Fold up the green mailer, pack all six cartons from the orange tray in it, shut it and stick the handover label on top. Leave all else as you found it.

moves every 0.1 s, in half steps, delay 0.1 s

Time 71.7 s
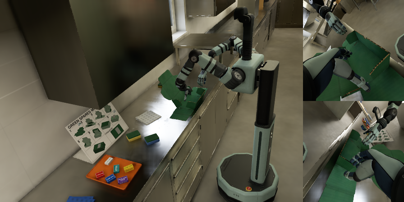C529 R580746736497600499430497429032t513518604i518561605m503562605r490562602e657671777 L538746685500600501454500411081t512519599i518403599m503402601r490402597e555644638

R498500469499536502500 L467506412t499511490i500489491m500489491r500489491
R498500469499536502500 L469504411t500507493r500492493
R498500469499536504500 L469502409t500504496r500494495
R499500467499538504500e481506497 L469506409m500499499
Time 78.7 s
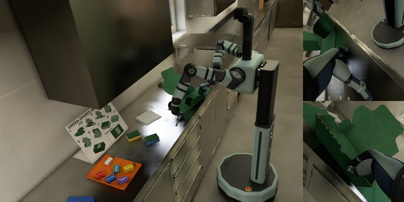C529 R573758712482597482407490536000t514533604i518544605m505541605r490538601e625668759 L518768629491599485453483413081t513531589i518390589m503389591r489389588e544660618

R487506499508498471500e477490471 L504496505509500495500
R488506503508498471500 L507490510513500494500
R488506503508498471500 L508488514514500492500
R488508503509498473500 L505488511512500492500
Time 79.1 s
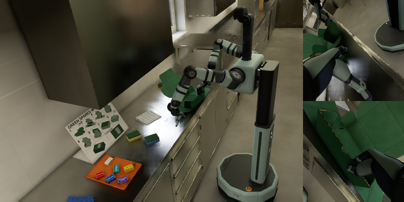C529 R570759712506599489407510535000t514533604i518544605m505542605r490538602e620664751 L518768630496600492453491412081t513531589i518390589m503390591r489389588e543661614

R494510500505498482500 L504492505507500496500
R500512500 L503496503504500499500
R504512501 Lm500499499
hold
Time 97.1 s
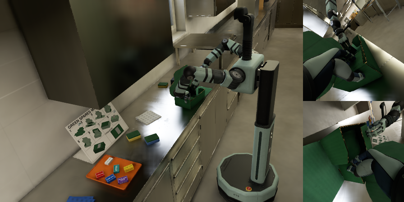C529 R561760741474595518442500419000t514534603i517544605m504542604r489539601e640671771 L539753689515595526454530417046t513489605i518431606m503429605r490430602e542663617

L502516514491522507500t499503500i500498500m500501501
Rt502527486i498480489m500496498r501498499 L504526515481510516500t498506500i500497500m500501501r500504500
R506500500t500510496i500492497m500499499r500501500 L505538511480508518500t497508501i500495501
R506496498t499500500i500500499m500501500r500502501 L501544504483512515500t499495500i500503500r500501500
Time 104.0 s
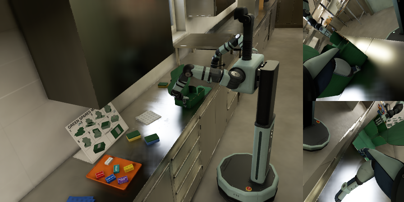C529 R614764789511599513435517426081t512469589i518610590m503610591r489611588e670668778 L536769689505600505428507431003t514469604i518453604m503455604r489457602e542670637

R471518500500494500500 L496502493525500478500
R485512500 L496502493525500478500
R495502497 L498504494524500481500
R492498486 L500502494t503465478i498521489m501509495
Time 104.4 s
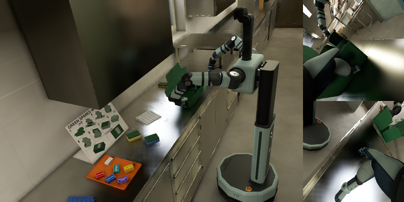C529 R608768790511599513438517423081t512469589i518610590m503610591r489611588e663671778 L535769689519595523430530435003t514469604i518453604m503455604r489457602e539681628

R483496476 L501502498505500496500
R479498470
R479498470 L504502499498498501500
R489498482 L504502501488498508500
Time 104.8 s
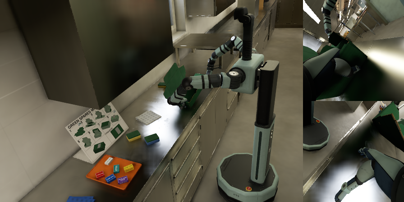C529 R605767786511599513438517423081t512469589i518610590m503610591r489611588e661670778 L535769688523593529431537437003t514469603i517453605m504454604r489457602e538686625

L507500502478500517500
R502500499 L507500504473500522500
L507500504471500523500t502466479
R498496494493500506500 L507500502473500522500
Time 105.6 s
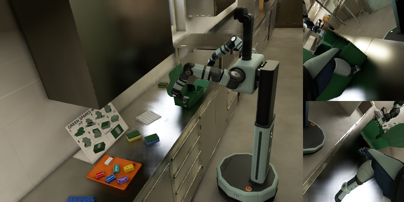C529 R602767782504600505438507422081t512469589i518610590m503610591r489611588e663672779 L536769690500600499427499431003t514469604i517453604m504455604r489457602e544667641

L498516494t505464478i499520490r501504498
R497498497m501501500
hold
hold
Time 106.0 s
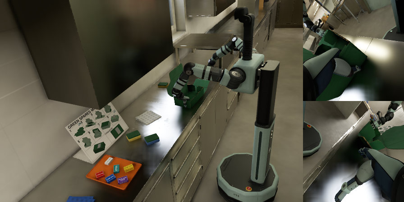C529 R601767782501600502437502422081t512469589i518610590m503610591r489611588e664674779 L536769690500600499427499431003t515470604i517453604m504455604r490458601e544667642

Rm500501500 L500516494493500506500
R496498499500498500500 L501514496488500510500
R484492509498494501500 L500516494490498507500
R471484514499492502500t500501502i500496503m500497502r500498502
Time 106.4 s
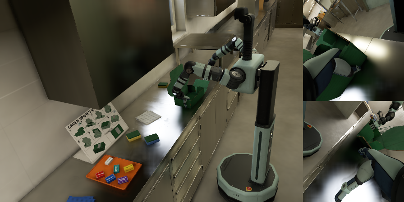C529 R601767782501600501438502421081t512469589i518610590m504611591r489611588e664674779 L536769690496600494427493432003t515470604i517454604m504455604r490458601e546665644

R468462496491494507500t500502502i500497502m500498501r500496503 L498514492
R472444473483498513500t500508505i500493504m500496501r500493506 L498514492498500501500
R478450467481500514500t501517510i500489506m499493502r500493505
R481464470483500513500t501529513i500482508m500490504
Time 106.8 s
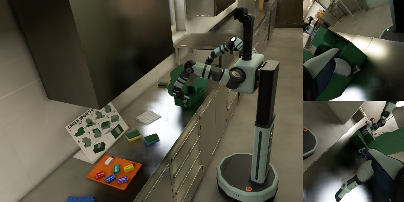C529 R594758780494600493441491420081t512473593i517605593m504607593r489606592e662673779 L536769690496600493427492432003t515470604i517453604m504455604r490458601e546665645

R480472472483500513500t501530512i500483507m500491504
R479474470482500511500t501524507i500487505m500494503r500498502
R478478467482500511500t501517503i500492503m500496502r500497503
R476482465483500513500t501517500i500491503m500494503r500495504
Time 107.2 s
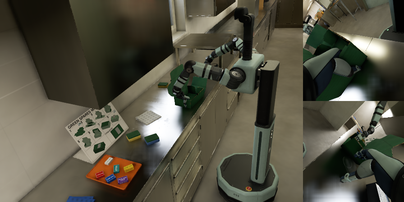C529 R589752774485597480443475422074t513505606i517586602m504596598r489602595e665675779 L536769690496600493427492432003t515470604i517453604m504455604r490458601e546665645

R476482465481500514500t499474493i500510499m500500504r500495503
R476482465481500514500t499469492i500508501m500507500r500498501
R475488463483500513500t499474494m500505501r500497502
R475492461483500513500t500494499m500499502r500495503
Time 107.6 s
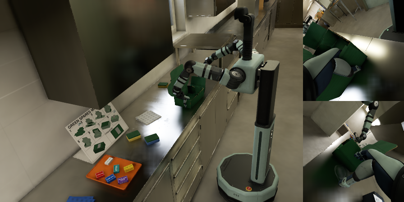C529 R584748766476591467446459426081t513488602i517592603m504596601r489597598e666680780 L536769690496600493427492432003t515470604i517453604m504455604r490458601e546665645

R475492461483500513500m500496503e497538503
R473492462483500513500t500504502i500497501m500495503r500494503e494540500 Le493514496
R466496453479500514500t500506502i500495502m500495502r500495502e487548497
R460500445478500517500t500506502i500495502m500495501r500495501
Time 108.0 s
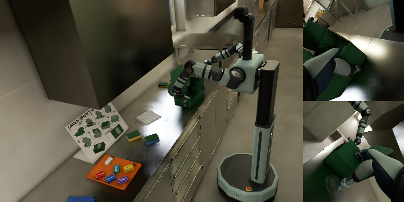C529 R578747758467583455451444433081t513488603i517590604m504591604r489591601e666688781 L536769690495600493427492432003t515470604i517453604m504455604r490458601e546665645

R460504445479500514500t500504501r500495500
R465504448484500511500t500503501i500496500m500495500r500494500
R472504460t499506500i500494500m500493500r500492500
R481506470t499508500i500491500r500490500
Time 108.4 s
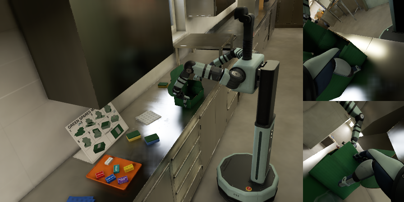C529 R570747747460573444457431442078t513493604i517584606m504584605r489584602e661698779 L536769690495600493427492432003t515470604i517453604m504455604r490458601e546665644

R484506473504500499500t500510500i500496500m500494500r500495500
R485508477505500496500t500504500i500495500m500494500r500495500
R489504484i500499500m500499500
R496502493t500510500i500494500m500497500
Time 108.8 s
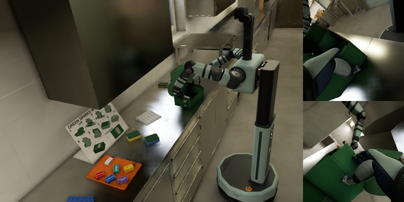C529 R566748742460574446457433440062t513502605i517576605m503577605r489576602e658698778 L536769690495600493427492432003t515470604i517453604m504455604r490458601e546665644

Rt501522499i500489500m500494500
Rt502530496i500483499m500491500
R497502497t500497500i501500500m500499501r500498500
R493506491509500493500i500502500m500499501r500496500
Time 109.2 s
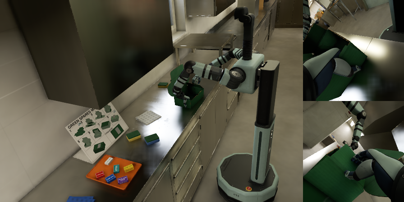C529 R566748742460574446457433440031t514524603i517566605m503570605r489575602e657698778 L536769690495600493427492432003t515470604i517453604m504455604r490458601e546665644

R489510489517500487500t499485501i500504500m500499500r500495500
R486510485519498486500t499493500i500503500m500499500r500498500
R487510485521498486500t500499500i500499500m500498500r500498500
R490512488522500483500
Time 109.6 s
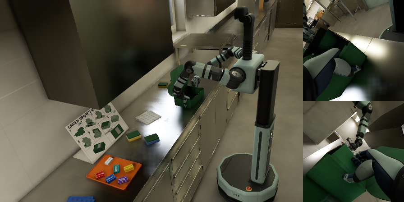C529 R565750740467582454452443433049t513509605i518570605m504570605r489571602e654694778 L536769690495600493427492432003t515470604i517453604m504455604r490458601e546665644

R493512491524500483500t500501500m499499501
R493512491524500483500r500499500
R493514491524500483500t500501500i500499500r500499500
R493522491526500480500e467474486
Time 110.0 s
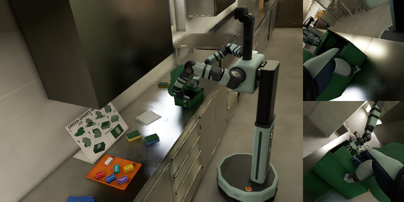C529 R564753739478593469446462425047t513509605i517569605m503568605r490570602e648686776 L536769690495600493427492432003t515470604i517453604m504455604r490458601e546665644

R496530493528500480500t500502500i500498500m500498500r500498500 Lt502472486i499516493m500507497r500503499
R497538497526494482500t500503500m500499500r500496500 L498504492t500490497i500505498m500502499r500501500
R498542501519490486500t500507499i500496499m501497499r500494500 L500496492t500501500i500499500m500499500r500499500
R501538504510488493500i500497500 L500494494
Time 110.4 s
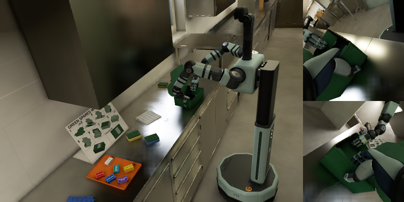C529 R563760739491599487445484418044t513512605i517568605m503568605r490567602e641680773 L536769690495600493428492432004t515471604i518453604m504455604r489457602e546665644

R506530507506486498500t500506500i500495500m500497500r500495500 Li499500500m500499500r500499499
R509526510509484495500t500505500m500497500r500496500 Lt500500499i500500499r500499500
R510522512514484492500t500504500i500495500m500497500r500496500 Lt500503500i500498500m500498500r500497500
R504512507513488494500t500506499i500494499m500496500r500496500 Lt499507500i500493500m500492500r500491500
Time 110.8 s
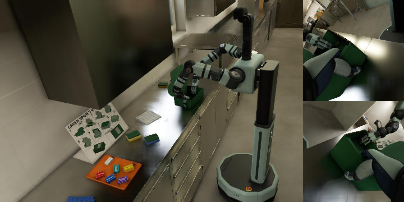C529 R564767741497600493454492412034t513519604i517565605m503564605r490561602e635681769 L536768689495600492428491431008t515472604i518451604m504453605r489456601e546664644

R501504502506496498500t500506499i500493499m500496500 Lt499509501i500488501m500487500r500487500
R502500501t500507499i500492499m500496500r500497500 Lt498506501i500488500m499487500r500488501
Rt500507498i500493499m500496499r500497500 Li500491500m499494501
Rt501508498i500493499m500496499r500497500 Li500499500m499500501
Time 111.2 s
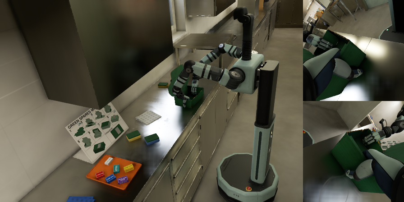C529 R564768742498600497457497410024t513524604i517560605m504560605r490557602e632680767 L535768689495600493428491431029t513480605i518438605m504440605r489443602e546664644

Rt501509498i500492499m500496500r500497500 Li500504500r500499500
Rt501510498i500491499m500496500 Lm500502500
Rt501512497i500491499m500496500r500498500
Rt501514496i500490498m500495499r500498500
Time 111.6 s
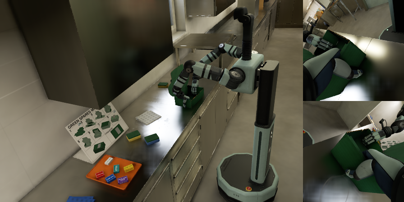C529 R564768743498600497457496410021t513524604i518559605m503557605r490555602e632680767 L536768689495600493428491431027t513480605i518440605m503441606r489441602e546664644

Rt501516495i499489497r500497500
Rt501518494i499488497m500495498
Rt501519494i499488497m500495499r500497499
Rt502519493i500488497m500495498r500496499
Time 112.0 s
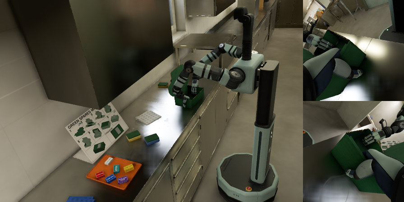C529 R564768743498600497457496410019t513525604i517557605m503556605r489553603e632680767 L536768689495600493428491431027t513480605i518441605m503441605r489441602e546664644

R501500498t502520493i500487497m500494499
Rt502521492i500486496m500494498
Rt502521492r500497499
Rt503523490i499486495m500494498
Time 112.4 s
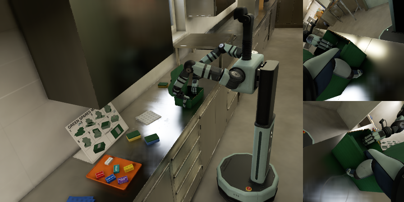C529 R564768743498600497457496410013t513528603i518554605m503553604r489551602e632680767 L536768689495600493428491431027t513480605i518441605m503441605r489441602e546664644

Rt503522490i499485495m500494498r501497499
Rt504521490i499485495m501494498r501497499
Rt504520491i500485495m501494498
Rt503520490i500485494m501494498 L501500498
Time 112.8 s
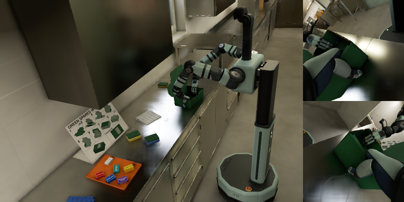C529 R564768742499600497457497410004t513534602i517551604m504550604r490548601e632680767 L536768689495600493428492431027t513480605i518441605m503442605r489441602e546664644

R504498501t503522490i500484494m500493498
Rt503523488i499483493m500492497r500498500
Rt503524488i500482493 L501500498
Rt504526486i500480492m500490496r500497499
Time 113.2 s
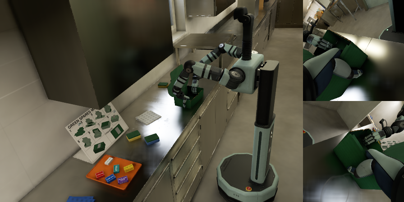C529 R564768743498600497457496410004t513534602i516551604m504549604r490548601e632680767 L536768689495600493428492431027t513480605i518441605m503442605r489441602e546664644

hold
R502502499t503528484i497479490r500497499
R502506499
R502512499t504530483i499479490m501490495
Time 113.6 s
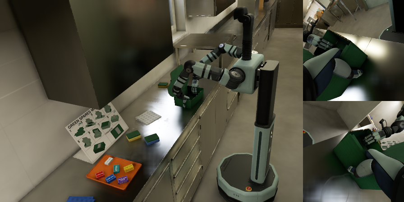C529 R564768743498600497457496410003t514534602i516550605m503548604r490547601e632680767 L536768689495600493428492431027t513480605i518441605m503442605r489441602e546664644

R502518499t504530482i500478490r500497499
R502520499t505531481i500478489m501490495
hold
R504522499t501517493i499489496m500495498r500499500
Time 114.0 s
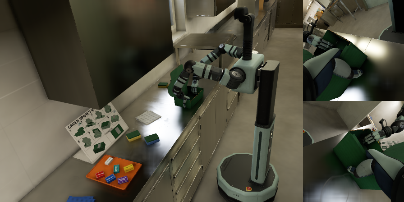C529 R564768743497600497457496410003t514534603i518550605m504548604r490546601e632681767 L536768689495600493428491431027t513480605i518441605m503442605r489441602e546664644

R504524499t499500500i501500500m499500500r501500500
R504526499t500499500i501501500m500501500r500501500
Rr500501500
Rt500501499i500501500m500501500r500502500 L497498503505498496500t500498499i500502500m500502500r500502500
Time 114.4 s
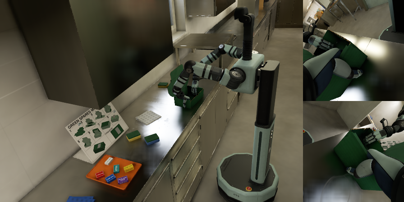C529 R564770742498600497457496410007t514530603i519551605m503548604r490547601e631682767 L536768689495600493428492432027t513480605i518441605m503442605r489441602e546664644

Rt500501499i500502500m500502500r500502500 L491496507515496487500t500495499i500501500m500501500
R504512501494502502500t500500499i500503500m500503500r500503500 L488496510522494481500t501488497i500504499m500503499
R504506501483504507500 L486496510523492479500t501482495i500508498m500504498
R503500503474504511500i500501500m500501500 L487496512521492480500t500502500i500500501m500500501
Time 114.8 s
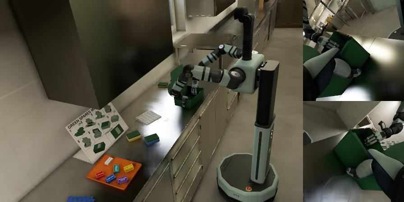C529 R564770742497600494456493410011t514528603i519553605m503551604r490549601e631682767 L534768691505600505430507429018t513474603i518443604m503444605r489443602e543669638

R504496505473504514500t500503499i500499500 L489496513522492481500t499506501i500498501m500499501
R506498507478504512500 L492502508519494484500t499506501
R507508502488502508500t499509498 L496518501i500499500
R504514499t499509498 L501522498503498497500t500501501
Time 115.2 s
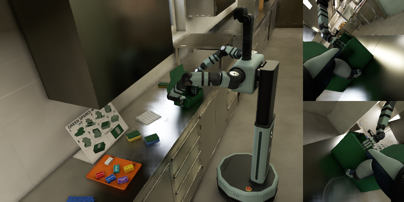C529 R564769742488597479455476414015t514525604i519553605m503551604r490550601e637688771 L531768693517597519435525428022t513478604i518443605m503444605r489443602e539680631

Rt498502500i499501500m500502501r500503501 L501520498t500499500
R502512499498500499500t499505500i499498500m500501501r500499501
Rt500510498i499495499m500499500r500497501 L501520496498500499500
Rt500512496i499494498
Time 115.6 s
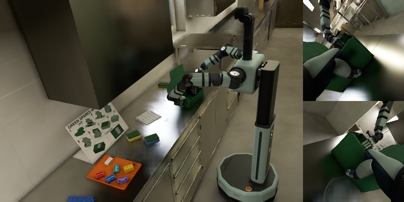C529 R564769742488597478455475414015t513525604i518552605m503553605r490551602e637689771 L531768694517596521436527428023t513478605i518443605m503444605r489443602e539682630

Rt500509497i500497499r500498500
Rt500505498i500502500m500501500
R501518498t499503499i500504501 L501524496
R501530498t499502499i500504501 L501532496
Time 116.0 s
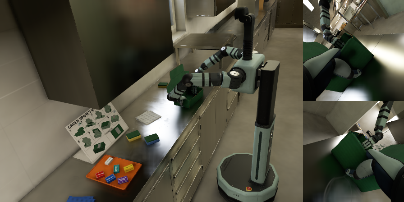C529 R564769742488597478455475414013t514525604i518549604m503551604r490548602e637689771 L531768694517596521435526428022t513478604i518443605m503444605r489443602e539682630

R504534499t499506499i500501500 L501536496
R504534499t500510498i500497499m500499500
Rt500512497i500495499m500498500
Rt500513497
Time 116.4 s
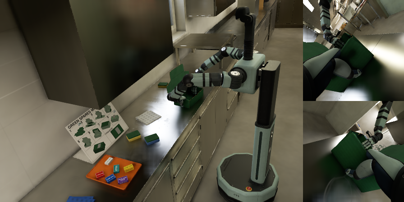C529 R564769742487597478455474414013t514525604i518550604m503552604r490548602e636690771 L531768694516596521435527429023t513478604i518443605m503444605r489443602e539683631

Rt500511497
Rt500508498i500501500 Lt500499500
Rt499505499i500502501m500501500
Rt499503499i500503501m500502500
Rt499502500i500503501
R502518499503506495500t500501500i500501500m500501500 L501518498492500502500t500503500i500496500m500496500r500496500
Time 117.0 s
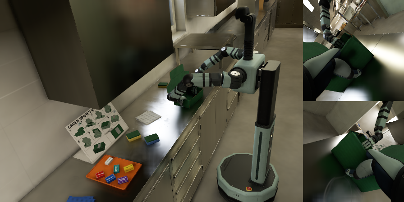C529 R564769742487597478455475414013t514525604i518549604m503551604r490548602e636690771 L531768694516596521435526429023t513478605i518443605m503444605r489443602e539683631

R500488500513518488500t500501500i500498499m500499500e515472508 L502488499484498509500t500507500i500493500m500492500r500493500
R499454498519524486500t500500499i500498499m500499500r500501500 L503454503479492514500t500511500i500490500m500490500r500490500
R503420495521526486500t500499500i500500499m500499500 L504420501478482517500t500512500i500489500m500489500r500489500
R510402493521528486500t500498500m500501500r500502500 L510404493480476516500t500511500i500490500m500490500r500490500
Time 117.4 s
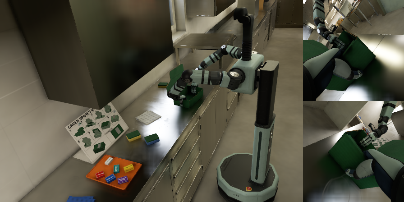C529 R563763743494599489442488419013t514525604i518549604m503551604r490549602e640679772 L530762694509599510437513423038t513486605i518435605m503435605r489435602e543666633

R514394490516528489500t500496500i500506501m500506500r500506500 L514400490483474513500t500507500r500493500
R523412494509528493500t499493501i500510502m500509501r500509500 L517420485490470507500
R542444503503530497500t499490501i500513502m500512501r500513500 L523446479495466504500
R557464509501532498500t499488501i500514501m500512501r500514500e570486522 L527464472498464501500
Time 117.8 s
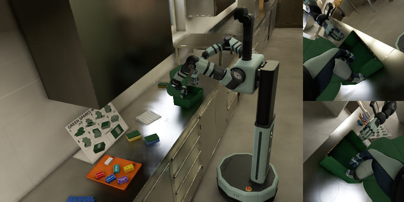C529 R566744742499600500428499431021t514521604i518554604m503556605r490554602e645666772 L533744692500600501452501412054t512494605i518427605m503427605r489427602e550649630

R563468510499534498500t500488500i500513500m500512500r500514500e574492521 L531466471500464500500
R565466509500534500500t500491500i500510500m500510500r500511500 L533466468500464500500e527462449
R566466507500534500500 L534466466500462500500
R564468505500534500500i500503500 L534466464500462500500
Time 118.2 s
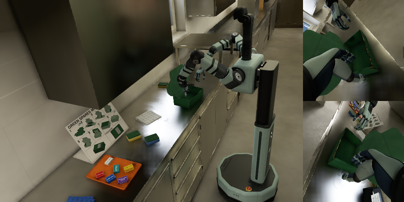C529 R579736744500600500412500452049t513508605i518570605m503570605r490570603e662663776 L539736686500600500478500402055t512495605i518427605m503427605r489427602e557638619

R562468506500532500500 L530468467500464500500
R562468508499532498500 L531468469498464501500
R563468510499534498500 L531468469498462501500
R556472507500530500500 L527470472500468500500
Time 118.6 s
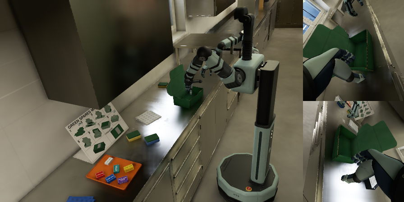C529 R592729746500600500403500476055t513506605i518573605m503573605r490573602e678661776 L546729679500600500507500400055t512495605i518427605m503427605r489427602e566630610

R543478505502522499500 L523478477500476500500
R532484504501516498500 L516484481500482500500
R528486503499516498500 L515490486498484499500e497516451
R523488502500514500500 L513488488500486500500e465554412
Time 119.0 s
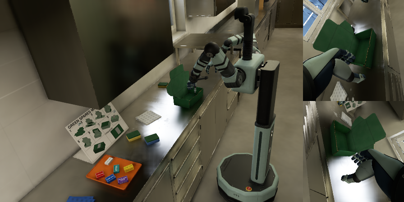C529 R603724747500600500400500494055t513506605i518573605m503573605r490573602e689661775 L551724674500600500527500404055t513495605i518427605m503427605r489427602e575625605

R514492498 L505488488501492502500e472546437
hold
hold
L503500503500500500500
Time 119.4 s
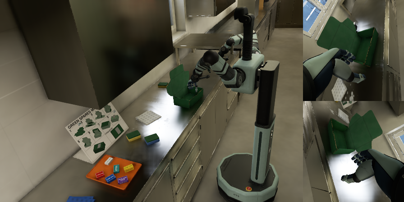C529 R606722747500600500400500500055t513506605i518573605m503573605r490573602e692662774 L552722672500600500534500406055t513495605i518427605m503427605r489427602e571633592

hold
hold
R501504496 L501506496
R501518496e496520501 L501520496e497520503
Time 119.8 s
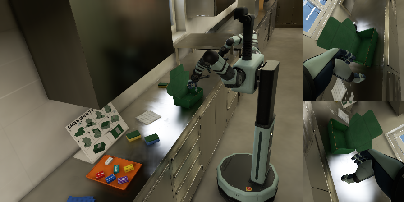C529 R606722748500600500400500500055t513506605i518573605m503573605r490573602e692662774 L552722672500600500534500406055t513495605i518427605m503427605r489427602e571633593

R501536498e496538501 L501536498e496538501
R502548499e496546501 L500548500e495546504
R500546500e498544501 L500546500e495544505
R502544499e498542501 L502542499e499542502
